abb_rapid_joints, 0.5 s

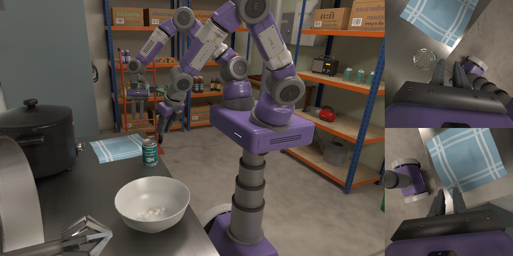R joints 3 37 -17 100 22 42 62, 487 -222 96, 11 39 -92, 99 -12 6, 22. L joints -15 33 -4 120 8 17 121, 438 24 119, 19 -37 -91, -88 -47 1, 22. Torso joints 313. Camera 679 911 480, -35 -86 -36, -93 37 2
T_ROB_R: MoveAbsJ [3.5,36.7,-16.9,99.9,22.2,41.6,62.0], vmax, fine, tool0;
T_ROB_R: g_MoveTo 21.8;
T_ROB_L: MoveAbsJ [-15.0,32.6,-4.5,119.7,7.6,16.9,120.9], vmax, fine, tool0;
T_ROB_L: g_MoveTo 22.2;
Set_torso [313.1];

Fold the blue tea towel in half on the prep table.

T_ROB_R: MoveAbsJ [-1.3,45.4,-20.7,96.5,13.9,36.9,61.0], vmax, fine, tool0;
T_ROB_L: MoveAbsJ [-31.9,53.9,-13.5,101.5,2.1,23.2,126.5], vmax, fine, tool0;
